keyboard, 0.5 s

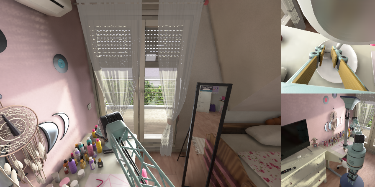R -158 929 789, 64 77 6, 9 0 -100, 25. Base. Camera 979, 0 34 94, 100 0 0

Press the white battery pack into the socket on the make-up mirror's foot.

> r16 x25
